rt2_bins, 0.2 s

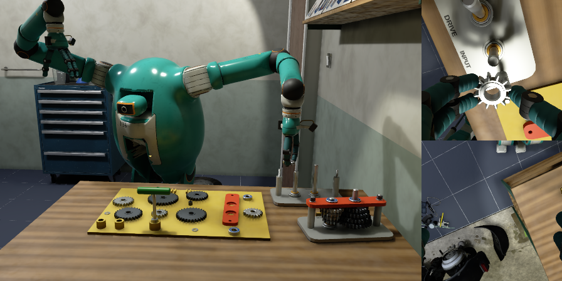R 314 -198 402, 0 0 -100, 0 100 0, 126, tips 0 -75 146, 12 74 147, -12 74 147. L 140 639 139, -2 0 -100, 100 4 -2, 31, tips 0 26 145, 12 -21 146, -12 -22 146. Base. Camera 1348 933 507, -87 -42 -24, -44 90 1

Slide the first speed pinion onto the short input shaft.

0 128 128 128 128 128 128 0 128 128 128 128 128 128 128 128 128 124 128 124 128 128 128 222 128 128 128 128 128 128 128 128 128 128 128 128
